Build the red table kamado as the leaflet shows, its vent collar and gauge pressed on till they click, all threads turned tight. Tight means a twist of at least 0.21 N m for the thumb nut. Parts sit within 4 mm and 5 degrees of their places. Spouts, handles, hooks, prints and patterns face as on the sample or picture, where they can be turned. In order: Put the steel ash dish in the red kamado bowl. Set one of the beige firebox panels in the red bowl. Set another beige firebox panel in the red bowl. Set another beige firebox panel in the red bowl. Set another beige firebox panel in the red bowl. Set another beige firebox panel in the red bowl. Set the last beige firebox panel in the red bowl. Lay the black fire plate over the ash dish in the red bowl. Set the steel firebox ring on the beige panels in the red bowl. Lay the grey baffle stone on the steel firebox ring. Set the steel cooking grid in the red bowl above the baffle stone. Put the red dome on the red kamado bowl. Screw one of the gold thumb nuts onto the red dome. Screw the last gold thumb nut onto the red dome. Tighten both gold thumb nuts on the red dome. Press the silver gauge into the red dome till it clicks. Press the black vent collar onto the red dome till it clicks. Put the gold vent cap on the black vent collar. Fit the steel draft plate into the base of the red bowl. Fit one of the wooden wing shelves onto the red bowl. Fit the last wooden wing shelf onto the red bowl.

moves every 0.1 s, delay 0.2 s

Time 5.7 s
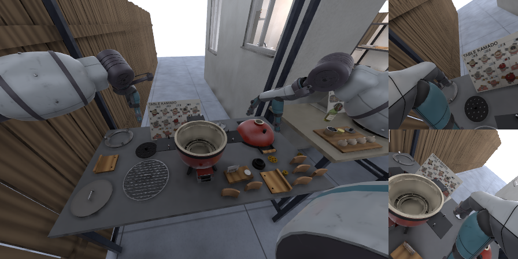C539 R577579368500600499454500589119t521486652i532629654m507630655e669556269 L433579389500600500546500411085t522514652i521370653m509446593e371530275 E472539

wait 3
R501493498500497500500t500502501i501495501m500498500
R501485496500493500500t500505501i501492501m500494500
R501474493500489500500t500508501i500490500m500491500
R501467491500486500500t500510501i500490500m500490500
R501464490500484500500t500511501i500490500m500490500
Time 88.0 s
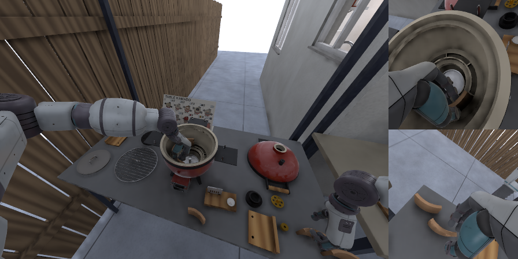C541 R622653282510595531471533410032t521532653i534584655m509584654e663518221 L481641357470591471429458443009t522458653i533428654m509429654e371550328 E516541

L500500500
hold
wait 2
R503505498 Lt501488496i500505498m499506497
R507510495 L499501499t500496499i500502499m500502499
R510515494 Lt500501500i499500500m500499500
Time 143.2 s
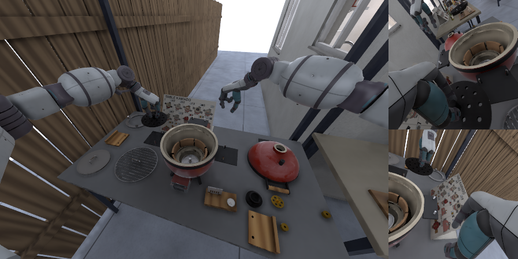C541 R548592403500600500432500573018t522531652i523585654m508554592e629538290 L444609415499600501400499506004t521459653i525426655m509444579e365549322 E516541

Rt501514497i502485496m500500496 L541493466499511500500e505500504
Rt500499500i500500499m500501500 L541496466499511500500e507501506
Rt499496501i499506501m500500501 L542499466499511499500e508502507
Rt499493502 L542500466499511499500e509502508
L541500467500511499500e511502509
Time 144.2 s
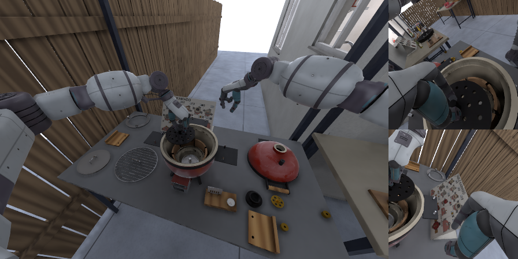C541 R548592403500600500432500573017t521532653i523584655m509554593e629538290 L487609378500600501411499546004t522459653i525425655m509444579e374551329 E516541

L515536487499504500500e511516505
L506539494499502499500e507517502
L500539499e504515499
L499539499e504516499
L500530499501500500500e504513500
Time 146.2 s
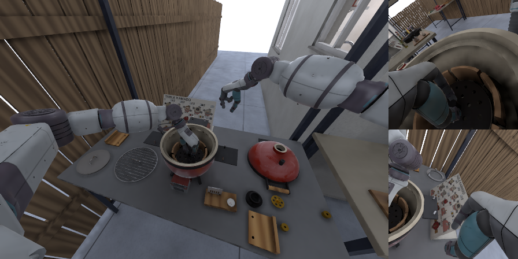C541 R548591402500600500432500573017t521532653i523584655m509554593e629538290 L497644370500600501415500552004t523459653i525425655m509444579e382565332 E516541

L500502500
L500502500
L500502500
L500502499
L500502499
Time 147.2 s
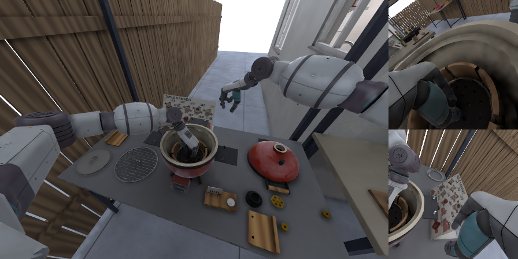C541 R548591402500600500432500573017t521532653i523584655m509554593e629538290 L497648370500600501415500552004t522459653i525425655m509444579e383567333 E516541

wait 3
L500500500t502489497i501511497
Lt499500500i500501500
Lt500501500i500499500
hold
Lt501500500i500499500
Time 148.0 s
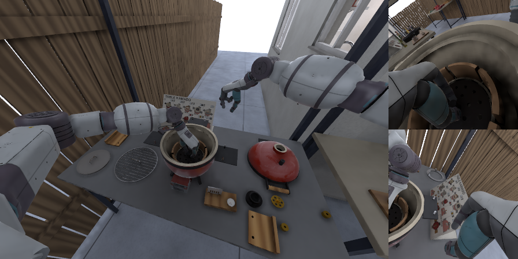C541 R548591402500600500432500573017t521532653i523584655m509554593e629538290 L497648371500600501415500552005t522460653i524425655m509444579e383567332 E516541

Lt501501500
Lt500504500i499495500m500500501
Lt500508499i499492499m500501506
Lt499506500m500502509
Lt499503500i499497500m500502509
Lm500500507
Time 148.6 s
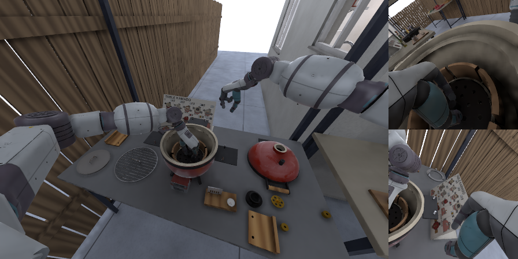C541 R548591402500600500432500573017t521532653i523584655m509554593e629538290 L497648371500600501415500552015t522467653i524417654m509445583e383567332 E516541

Lm500500505
hold
hold
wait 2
L500495500
L500487500
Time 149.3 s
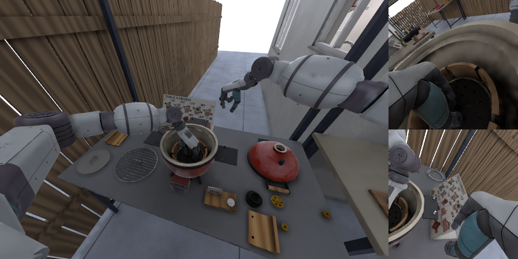C541 R548591402500600500432500573017t521532653i523584655m509554593e629538290 L497648371500600501415500552017t522469653i523416655m509446592e383567332 E516541

L498477496500499500500
L494468489500498499500
L490462481501496499500e476481487
L486459475501495499500e470478482
L483459471501494499500e467479478
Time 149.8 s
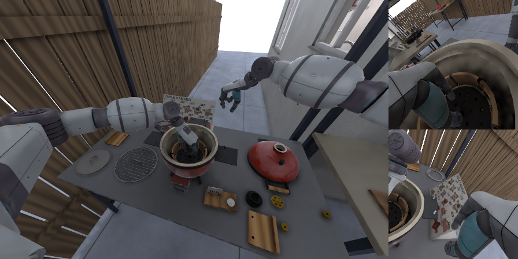C541 R548591402500600500432500573017t521532653i523584655m509554593e629538290 L495637367501600501414500551017t522469653i523416655m509446592e379564331 E516541

L481461469500494499500e465481474
L477463470500493498500e464481469
L470468471501492498500e460480461
L461478472501491498500
L454488476501490498500
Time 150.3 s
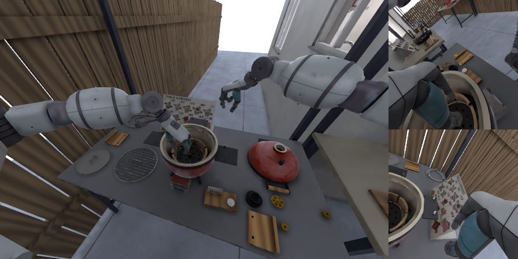C541 R548591402500600500432500573017t521532653i523584655m509554593e629538290 L484615352503600505408501540017t522469653i523416655m509446592e361553318 E516541

L450498481502489498500
L449507485502490498500
L450513488502490498500
L450517491502490499500
L450519492502490499500
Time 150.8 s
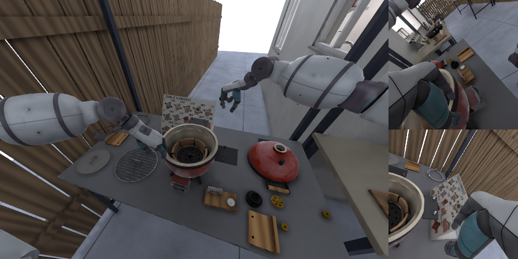C541 R548591403500600500432500573017t521532653i523584655m509554593e629538290 L458613342505599510402503522017t522468653i523416655m509446592e339544289 E516541

L450519492502490499500
L452518493502491499500e487485452
L456516493502491500500
L465513495502493500500
L475510496501495500500
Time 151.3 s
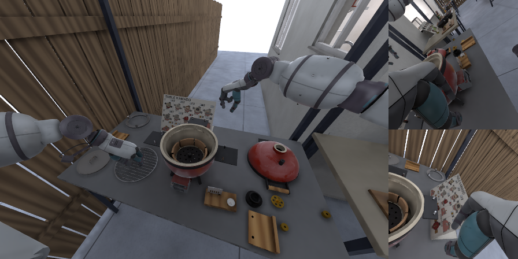C541 R548591403500600500432500573017t521532653i523584655m509554593e629538290 L432623338506599515400505503017t522469653i523416655m509446592e329535261 E516541

L486506498501497500500
hold
hold
hold
L500500500
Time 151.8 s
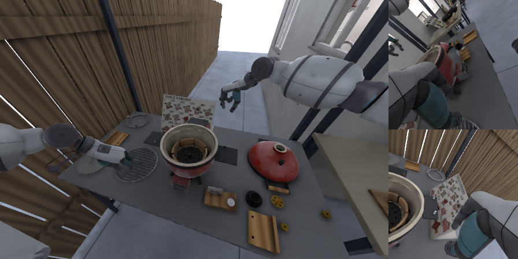C541 R548591403500600500432500573017t521532653i523584655m509554593e629538290 L422627337505598517400506497017t522469653i523416655m509446592e327531250 E516541

B502501503
B508504512
B516508525
B524512538
B532516549
B538520558
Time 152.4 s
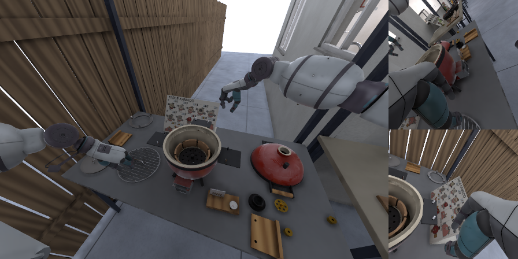C541 R548591403499600501432499573017t521532653i523584655m509554593e628538291 L422626337504598517400505497017t522468653i523416655m509446592e326532252 E516541

B542523566
B545525572
B547526575
B548526576
B547526574
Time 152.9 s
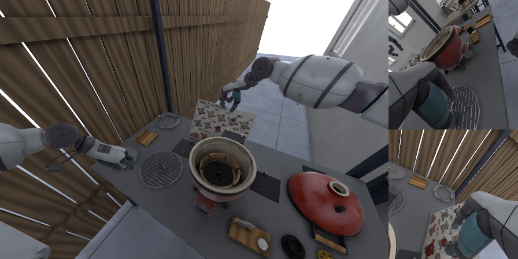C541 R548591403499600500432500573017t521532653i523584655m509554593e628538290 L422626337505598517400505497017t522469653i523416655m509446592e326531251 E516541

B544525570
B540522564
B535519556
B529515545
B522511534
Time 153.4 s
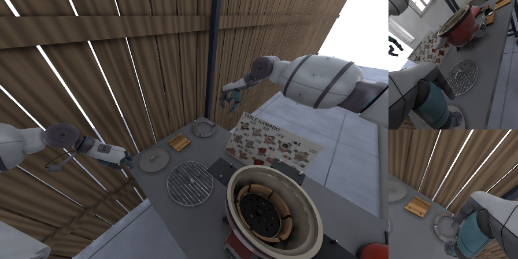C542 R548592402500600499432500573017t521532653i523584655m509554593e629538289 L422627337505598517400505497017t522469653i523416655m509446592e327531250 E516541

B514506521
B505502509
hold
hold
hold
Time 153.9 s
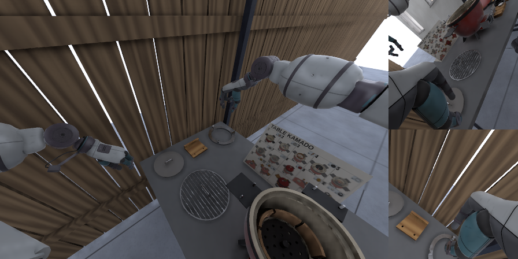C542 R548592402500600499432501573017t521532653i523584655m509554593e629538289 L422627337505598517400506497017t522469653i523416655m509446592e327531250 E516541

hold
hold
hold
hold
hold
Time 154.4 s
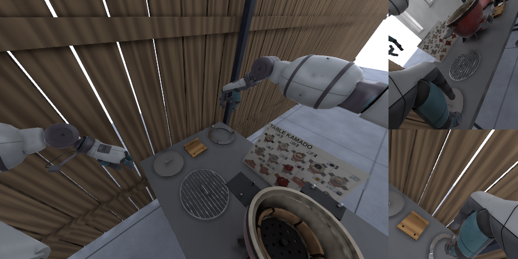C541 R548592402500600500432500573017t521532653i523584655m509554593e629538290 L422627337505598517400505497017t522469653i523416655m509446592e327531250 E516541

hold
E498500
E481500
E452500
E419500
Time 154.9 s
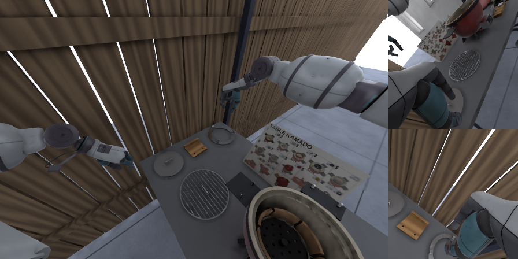C541 R548591403500600500432500573017t521532653i523584655m509554593e629538290 L422627337505598517400505497017t522469653i523416655m509446592e327531251 E516541

E395500
E387500
E399500
E429500
hold
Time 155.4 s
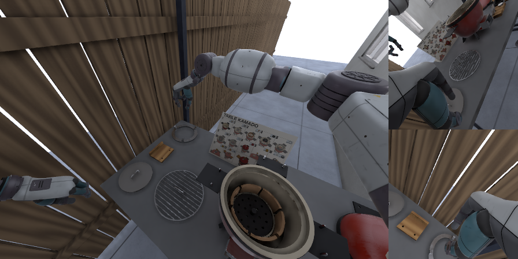C541 R476591408500600500409500540017t521532653i523584655m509554593e595538336 L386627297498598518410505457017t522469653i523416655m509446592e333531181 E493541

hold
hold
hold
hold
hold
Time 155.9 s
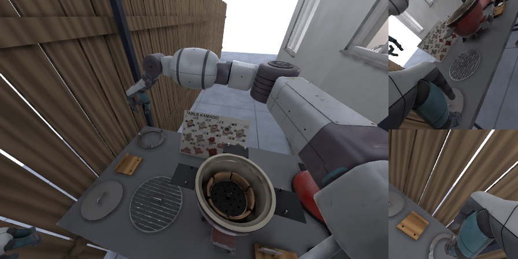C541 R433591396500600500401500517017t521532653i523584655m509554593e566538356 L374627268493598516423505437017t522469653i523416655m509446592e351531141 E479541

R500501501 L500500502
R500507505501502500500 L501502510500499500500
R500515511502504500500 L502504520501498500500
R501526519504507500500 L503506530501497501500
R501534526505510501500 L503507537501496501500
R501540530506511501500e496511500 L504508544501496501500
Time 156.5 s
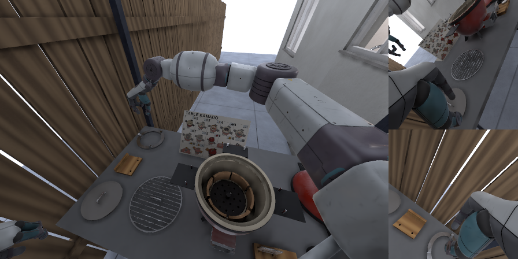C541 R433596400500600502402500521017t521532653i523584655m509554593e566539357 L374628274493598517424506435017t522469653i523416655m509446592e348533145 E479541

R501542532506512500500e493511500 L506509549501495501500
R501542533507512500500e490514500 L506509552502495501500
R501545532507512500500e488517500 L505510552502495501500
R501543533507512499500 L505509552502495501500
R501544533507513499500 L506510552502495501500
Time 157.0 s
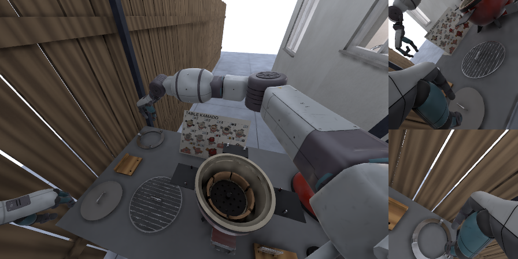C541 R434617416502599512409497541017t521532653i523584655m509554593e562546356 L377632298491598518430506429017t522469653i523416655m509446592e340542166 E479541

R500544533508513499500 L506510553502495502500
R501544533508512498500e475522496 L505510553502494502500e496515548
R501544533507512498500e471523495 L505509552502494501500
R500543532507512498500e467525493 L505508552503495501500
R500543529507512498500e465526491 L505511552502495502500
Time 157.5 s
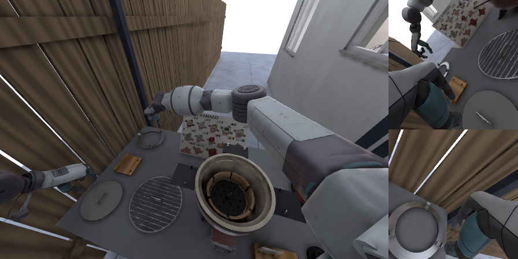C541 R435641434508597522420493560017t521532653i523584655m509554593e551557355 L381638327487597518437507422017t522469653i523416655m509446592e336553193 E479541

R500536527507510498500 L505509553502495502500
R500527521505508498500 L505509553502495502500
R501518513503505498500 L505510552502494502500
R500507507502503499500 L506510552502494502500e512515546
L506509552502495502500e514513546
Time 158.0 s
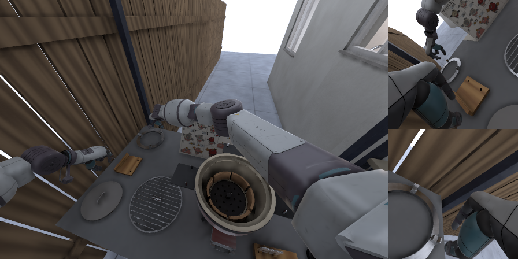C541 R436659448516595528432491572017t521532653i523584655m509554593e534570351 L384643355484597519444507417017t522469653i523416655m509446592e338561219 E479541

R500501500501500500500 L505509552502495502500e516514545
L505509552502495502500e519514544
L505510553502495502500e522514544
L505509553502495502500e524512545
L505511552502494502500e526512544
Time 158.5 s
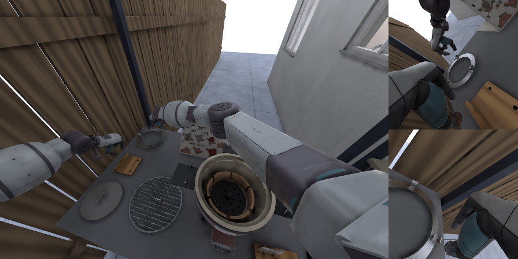C541 R436661449517594529433490573017t521532653i523584655m509554593e531571350 L388648383481596519453508412017t522468653i523416655m509446592e347569244 E479541

L505510552502494502500e529511544
L505508553502495502500e533509544
L505508553502495502500e536509545
L504509552502495503500e540508545
L504510551502495503500e544507544
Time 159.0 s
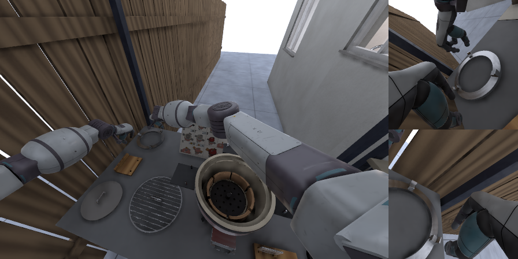C541 R436660449517594529433490573017t521532653i523584655m509554593e531571350 L391654412477595519461509408017t522468653i523416655m509446592e363575269 E479541

L504507546502495502500e544504540
L503507538502496502500
R500500499 L502505531502497502500
L501503524501497502500
L500502514
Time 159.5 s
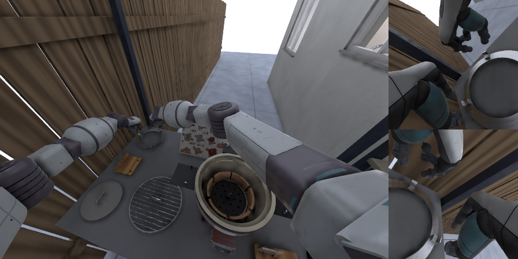C541 R436660449517594529433490573017t521532653i523584655m509554593e531571350 L394658435474595519469510406017t522468653i523416655m509446592e386578291 E479541

hold
hold
hold
hold
hold
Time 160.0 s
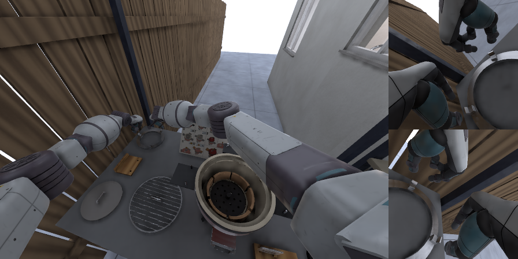C541 R436660449517594529433490573017t521532653i523584655m509554593e531571350 L395659441472594519471510405017t522468653i523416655m509446592e396578297 E479541

R501508500 L499508501
R501517500 L499516501501501500500
R501522500 L500522501
R500520501 L498520502
R501518500 L499517501
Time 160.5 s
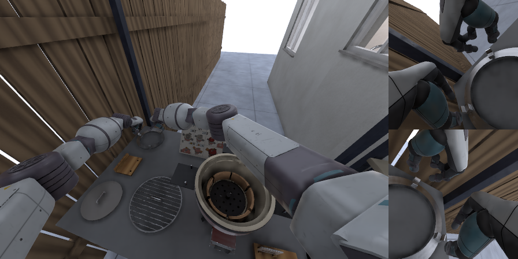C541 R436665449517594529433490573017t521532653i523584655m509554593e529573349 L395664441472594519470511405017t522468653i523416655m509446592e398580298 E479541

R500516499 L501516499
R500508500 L500509500
R500503500
hold
Rt500503500i500499500 Lt500499500i500502500
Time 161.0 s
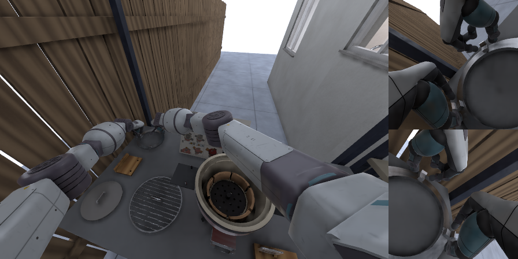C541 R436672449517594529433490573017t521532653i523584655m509554593e526579346 L394671441472594520470511405017t521468653i523416655m509446592e405585299 E479541

Rt500507500i500496500 Lt500495500i500505500
hold
Rt500505500i500495500 Lt500496500i501505500
Rt500505500i500495500 Lt500496500i501505500
Rt500505500i500495500 Lt500496500i501505500
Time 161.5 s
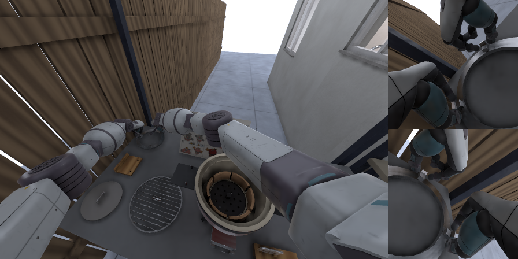C541 R436673449517594529433490573009t521538653i523581655m509554593e526579346 L394671441472594520470511405011t521464653i523420655m509446592e405585300 E479541

Rt500505500i501495500 Lt500496500i500505500
Rt500499500i501495500 Lt500496500i500505500
Rt500502499i500499499 Lt500501500i500505500
Rt502515495i502487495m500500498 Lt500494498i501506498
Rt503528490i504476490m500499496 Lt502481494i503518493m500500497
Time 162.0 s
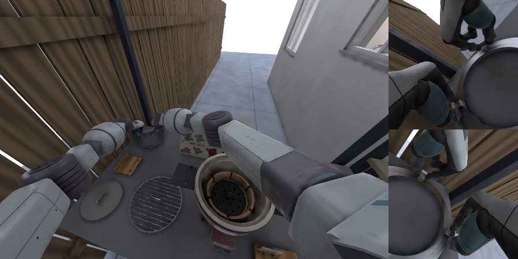C541 R436672449517594529433490573003t521541654i524575655m509554593e526579346 L394671441472594520470511405004t521461653i524427655m509446592e405585300 E479541

Rt504535485i506468486 Lt503469488i505528487m500501496
Rm500500496 Lt504466486i506531485m500500496
Rm500500496 Li506532485m500500496
Rm500500496 Lm500500496
Rm500500496 Lm500500496
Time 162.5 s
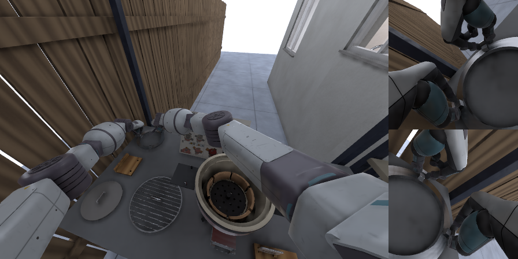C541 R436673449517594529433490573000t521544653i524574654m509554588e526579346 L394671441472594520470511405000t522458652i525429655m509446588e405585299 E479541

Lm500500496
R500498500m500500496 L500498500
R500491500 L501492500m500500496
R501483499m500501497e510487507 L501483499
R505474493e522480512 L506474494500501500500e472485490
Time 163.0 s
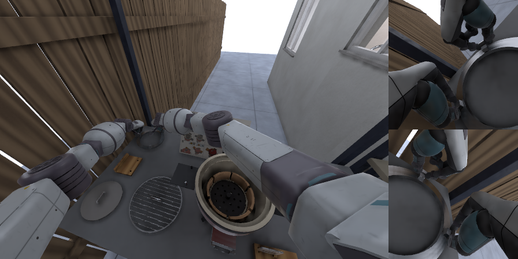C541 R436672449517594529433490573000t521545653i524574654m509554582e526579346 L394671441472594520470511405000t521458652i524429655m509446582e405585299 E479541

R510468486500501500500e534478514 L511469488m500498499e463482485
R518469479500502500500m500501499e543479513 L518469480499502500500
R523473473499502500500 L523473475499503499500
R525475471499502500500 L525476474
R525475471499502500500 L525477475499502499500
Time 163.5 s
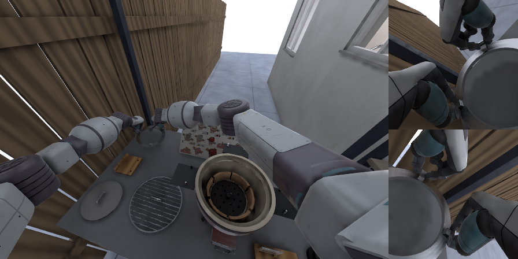C541 R442659443518594530434489574000t521544653i524574654m509556579e540570352 L400657435472594521468511406001t522459653i524429655m509444579e390578293 E479541

R524475472499502499500e539483504 L525476475499503500500
R524475472499503499500e536482503 L526475475499503500500
R524475471e535484501 L525475475499503499500
R524475470498502500500e534486499 L525475475499503499500
R524473471499503500500e532485498 L525474475
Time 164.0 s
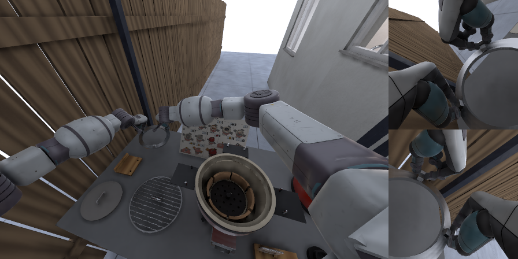C541 R455645427519594530437488577000t521544653i524573654m509556579e564561354 L413644421473594522464511407001t522459653i524429655m509444579e375574282 E479541

R525475471499503499500e530485497 L526476475499502500500
R524476471e529486496 L526476475499503500500
R524475472499502499500e528486495 L526475476499503499500
R524475471499503499500e527487495 L526475476499503499500
R524476471e527488494 L526475476499503500500
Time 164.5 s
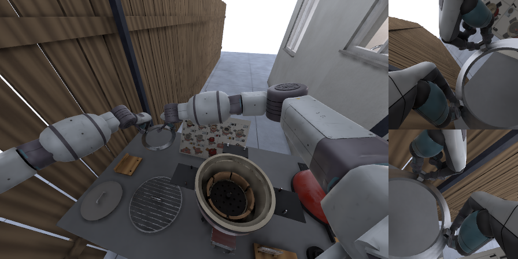C541 R468632412520594529441488580000t521544653i524573654m509556579e582555352 L425631407474594524460512409001t522459653i524429655m509444579e367570276 E479541

R524475471499502500500e526487493 L525475475499503500500
R524474472499503500500e524485493 L526475476
R524476471498503499500 L526476475498502500500
R524476471499502499500 L526476476498503500500e497487501
R523475471499502499500 L526474476499503500500e498486501
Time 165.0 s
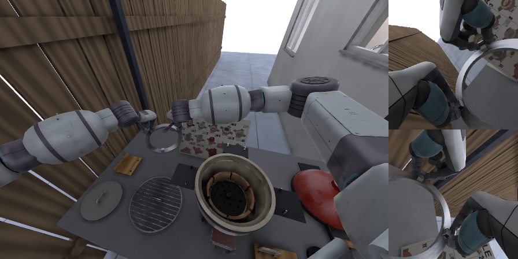C541 R482619396521594528445488582000t521544653i524573654m509556579e597548348 L439618394475594525457512411002t522459653i524429655m509444579e363565272 E479541

R523475471499502499500 L526475476499503500500e499488502
R522476473499502499500 L525476477499503500500e500490503
R520479475499502499500 L523478479e501491504
R516482481499502499500 L518483484499502500500e501492504
R511487487 L514488489
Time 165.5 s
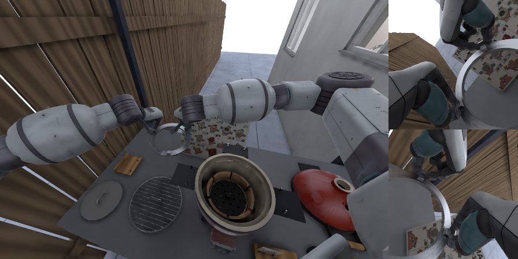C541 R494607381522594527448488584000t521544653i524573654m509556579e610542343 L451605380476594525452512413002t522459653i524430655m509444579e361560272 E479541

R505494493 L508494495
hold
Rt505533486
hold
hold
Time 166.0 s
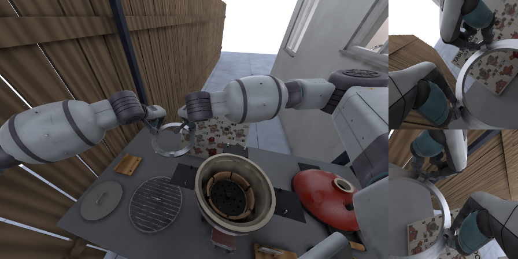C541 R499602376523594526449489585000t521544653i524573654m509556579e616540340 L456601376476594525451511413002t522459653i524429655m509444579e361557273 E479541

B493500495
B481499485
B467499474
B455499466
R503495494 B445499460
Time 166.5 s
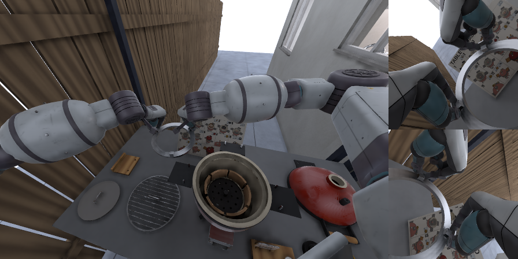C542 R499603375524594525449490585000t521544653i524573654m509556579e615539341 L456602375477594525451511413002t522459653i524429655m509444579e361557271 E479541

B440499455
B438499453
B439499454
Lt505466486i506531485m500500499 B444499457
B452500463
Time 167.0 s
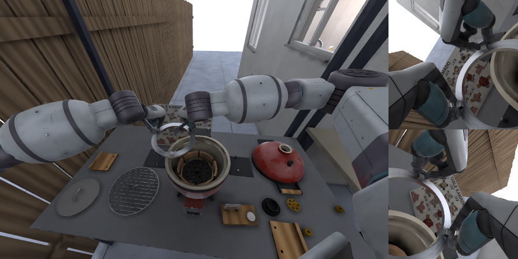C541 R499602376523594526449489585000t521544653i524573654m509556579e611540345 L455601376476594525451511413002t522459653i524430654m509444579e358557274 E479541

B461500470
B473499480
B488499490
hold
hold
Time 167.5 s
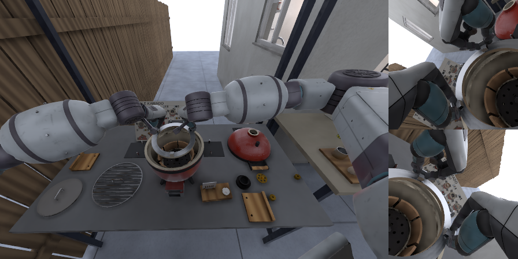C541 R499602376523594526449489585000t521544653i524573654m509556579e614540342 L455600376476594526451511413002t522459653i525429655m509444578e360558275 E479541

hold
hold
hold
hold
hold
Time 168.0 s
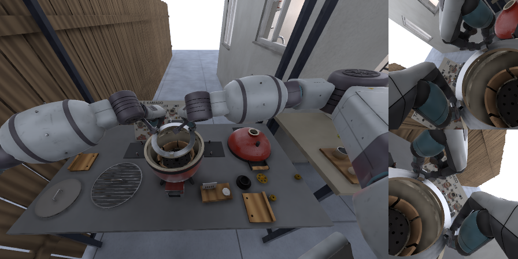C541 R499602376523594526449489585000t521544653i524573654m509556579e616540340 L456601376476594525451511413002t522459653i525429655m509444578e361557273 E479541

hold
hold
R498490500 L501491501
R499480500 L502480501
R499468500 L502468502
